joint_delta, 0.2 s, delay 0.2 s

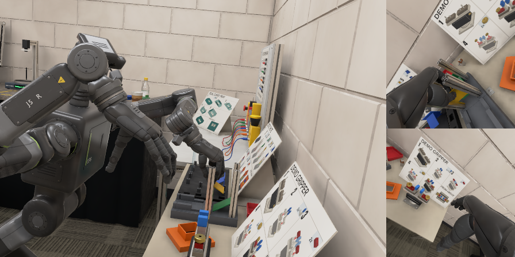R joints 40 96 12 109 98 -96 21, 361 -449 296, 0 0 -100, 100 0 0, 96, tips 15 -12 123, 21 106 124, 4 106 125, -13 107 122, -28 104 102. L joints 115 20 -96 111 61 -88 83, 497 18 132, 12 16 -98, -99 12 -10, 0, tips 15 -40 124, 24 -54 125, 6 -53 125, -10 -43 56, -22 -42 51. Torso joints 203. Base. Camera 511 -1090 524, -8 98 -20, 99 10 10

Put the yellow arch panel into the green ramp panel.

L498499499501498500502503t500502500i500498500m500498500r500500500l500500500 B500500500
